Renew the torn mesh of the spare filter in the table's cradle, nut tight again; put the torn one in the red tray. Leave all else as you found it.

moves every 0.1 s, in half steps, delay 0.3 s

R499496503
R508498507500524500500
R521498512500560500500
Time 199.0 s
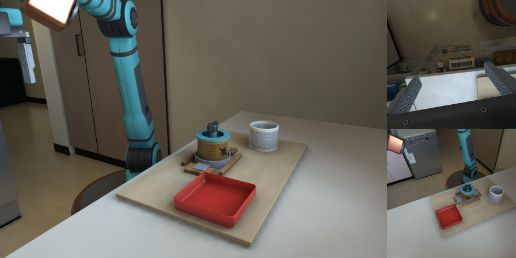C519 R414525378500600500543500590110

R541500519500590500500
R560504525500604500500
R579512534500608500500
R597516539497612500500
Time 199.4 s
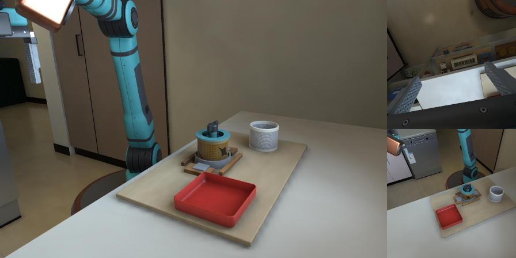C519 R418525380500600500566500575110

R612520546497614501500
R623524549498614499460
R627526552500610500500
R630528554500606498500
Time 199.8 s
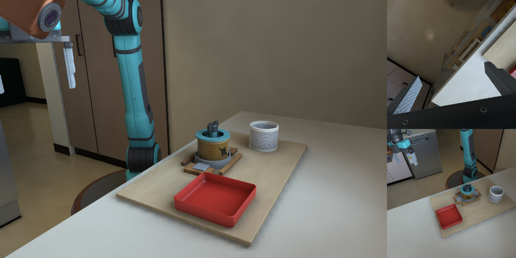C519 R431527384500600500597500526110

R631526554500602500500
R631526554499600498500
R632526552500600500500
R632526554499600498500
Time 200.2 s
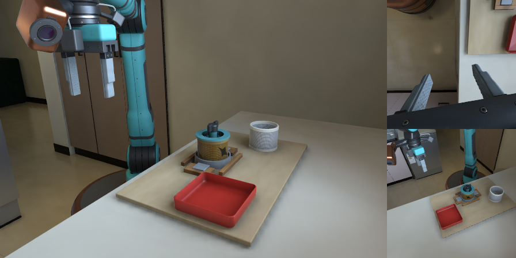C519 R453532393500600500592500460070

R633526554500602500500
R631522554498604499500
R627520551501604498500
R619516548501602498500
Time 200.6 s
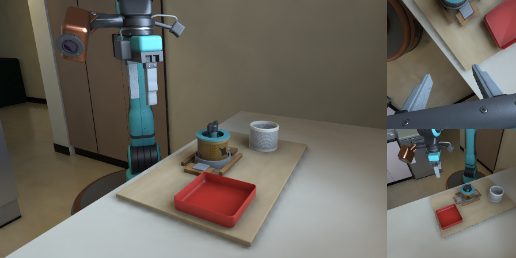C519 R477538402500600500553500415070

R603512541500594498500
R586508534500584498500
R564504527502568498500
R545500519502550499500
